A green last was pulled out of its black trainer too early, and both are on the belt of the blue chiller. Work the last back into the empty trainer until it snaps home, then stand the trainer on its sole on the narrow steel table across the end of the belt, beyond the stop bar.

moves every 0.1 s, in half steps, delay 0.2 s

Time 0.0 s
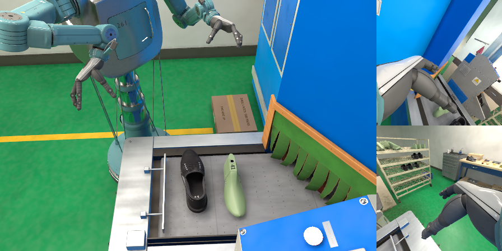C547 R421680441529578445411500454096t515488623i521606624m504606625e375619445 L532678521483528405402501518096t515512623i521394624m504394625e490705626

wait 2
R501502503503500499500
R502508505507500499500
R504514509512502500500e500494500
R506518515517504498500e503492502
R510520519523504497500e503494502
R513524526527504497500e503496499
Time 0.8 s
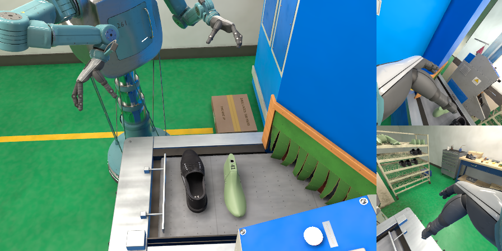C547 R422683443529582451411504455096t515488623i521606624m504606625e376618445 L532678521483528406402501518096t515512623i521394624m504394625e490706626

R514526533532506495500e502492501
R519526540539508492500e498488503
R524524548543508490500e500488504
R531520554545512486500e501488503
R540512564549514482500e504488505
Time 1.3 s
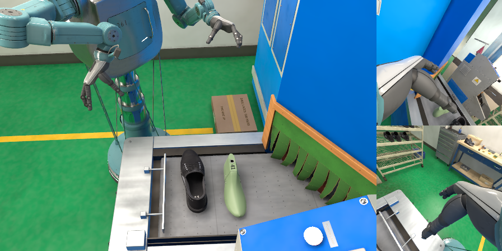C547 R426690453531592476409522465096t515488623i521606624m504606625e376616446 L532678521483528406402501518096t515512623i521394624m504394625e490705626

R550504570552516477500e500486504
R563492572554520473500e500486504
R575476575557524468500e502486505
R589458574558530462500e499484506
R603438565559534457500e499482506
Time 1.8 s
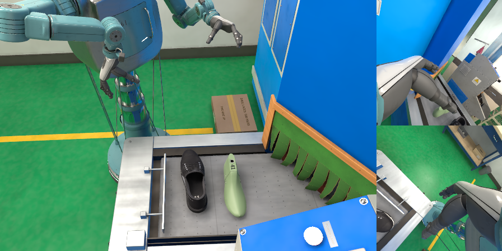C547 R442689473550585512414551499096t515488623i521606624m504606625e377612447 L532678521483528406402501518096t515512623i521394624m504394625e490705626

R615420553558538455500e499482506
R623398538557546452500e501484507
R625380518556552449500e498484508
R623366494556558449500e498482508
R615360471556564454500e498480508
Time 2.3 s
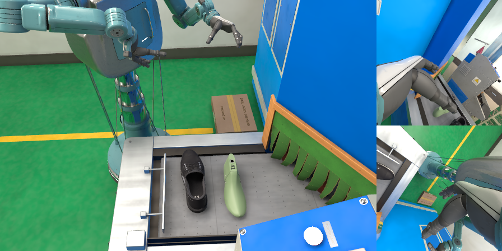C547 R474665486586546520451566557096t515488623i521606624m504606625e378607449 L532678521483528406402501518096t515512623i521394624m504394625e490706626

R603360448559568457500e501484507
R587364427562572464500e500482509
R568376412565574470500e501482510
R550390404568576477500
R533410397572576483500
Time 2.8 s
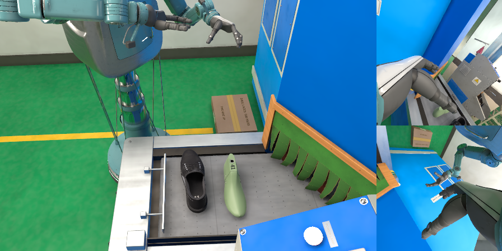C547 R500628470596514475521528594096t515488623i521606624m504606625e379601452 L532678521483528406402501518096t515512623i521394624m504394625e490705626

R515430396574574487500
R501454397577574491500e504484509
R488476404580574492500
R479502412582574498500
R471520421582574501500
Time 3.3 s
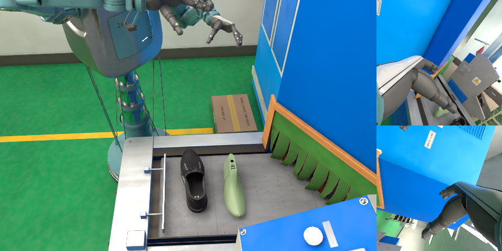C547 R501613439560544433580463547096t515488623i521606624m504606625e381596455 L532678521483528405402501518096t515512623i521394624m504394625e490705626

R464538438581576502500
R456554452581578502500
R452564468580582504500e532484516
R451566486580588504500e541480521
R452560503577592502500e546484519
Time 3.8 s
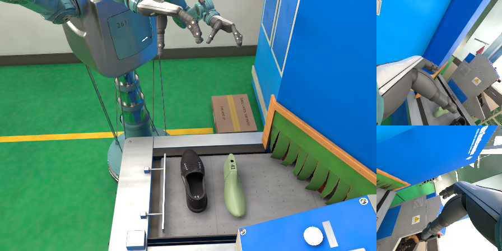C547 R488627426516590458581464454096t515488623i521606624m504606625e387591459 L531678521483528406402501518096t515512623i521394624m504394625e490705626

R460554514571594501500
R470546520560594500500
R482534524549588498500
R493526524539580497500e551516504
R500520521530572496500e547522499
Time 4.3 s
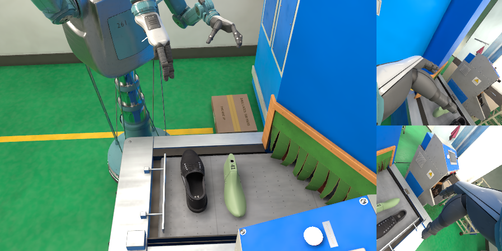C547 R480639432503600505522505403096t515488623i521606624m504606625e399590463 L532678521483528406402501518096t515512623i521394624m504394625e490705626

R503516515524566495500e543526497
R503514511520560497500e538526498
R504514509517554498500e533526498
R503514506513548498500e529524498
R502514505512542500500e524524498
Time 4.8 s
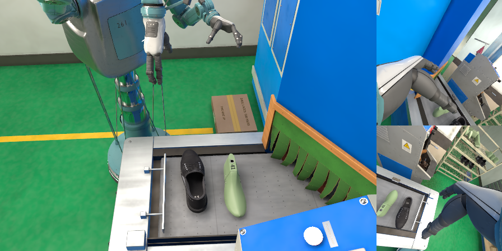C547 R481643436516596522465527410096t515488623i521606624m504606625e410596462 L532678521483528405402501518096t515512623i521394624m504394625e490705626

R500512504509536500500e522520498
R500510504509532500500e519516499
R500510504506526501500e517516498
R500506504504518500500
R499506502503512502500
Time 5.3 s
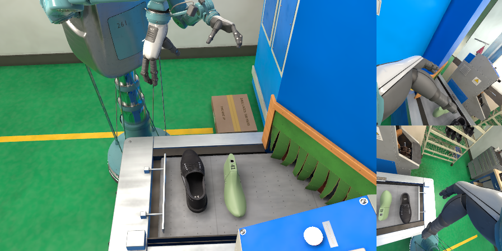C547 R481647438524594524437534430096t515488623i521606624m504606625e415601461 L532678521483528405402501518096t515512623i521394624m504394625e490705626

R500502500502508501500
R500502500
hold
hold
hold
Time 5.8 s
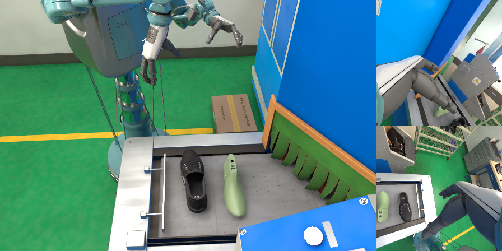C547 R481647438524594524433534434096t515488623i521606624m504606625e416602462 L532678521483528405402501518096t515512623i521394624m504394625e490705626

L518470480504506489500
L535438462508514477500
L544424454510518471500
L543426453510518471500
L542424455510516471500
L539424455510516471500
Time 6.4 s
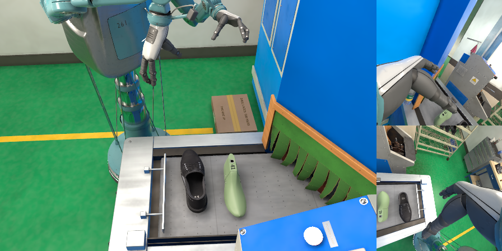C547 R481647438524594524434534433096t515488623i521606624m504606625e416602462 L538666513479536409405515528096t515512623i521394624m504394625e510696619

L540424454510516471500
L538430457509516473500
L525454475505510482500
L509482492
hold
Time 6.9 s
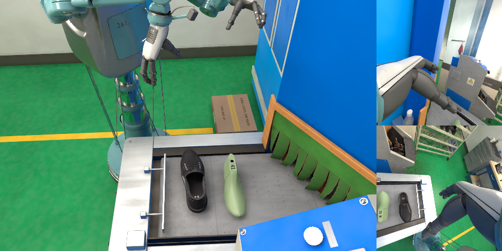C547 R481647438524594524434534433096t515488623i521606624m504606625e416602462 L549647502477550416417536544096t515512623i521394624m504394625e526679608

hold
hold
R500504500e500510496 L500506500
R500510500e502524492 L500512500e500514500
R500520500e501534489 L500520500e499524497
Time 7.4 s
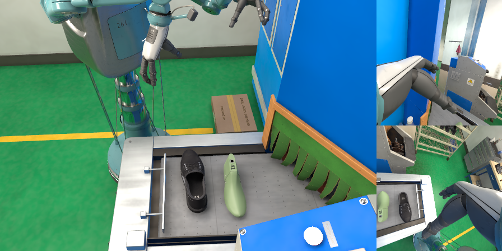C547 R481648438524594524434534433096t515488623i521606624m504606625e416603461 L549648502477550416417536544096t515512623i521394624m504394625e526679608

R501528498e502542488 L501526498e500530496
R501534498502500501500e502548488 L501534498e500538496
R500540500e503554486 L500540500e502544497
R500546500e500558484 L500546500e501550498
R500554500e499562481 L501552498e498554499
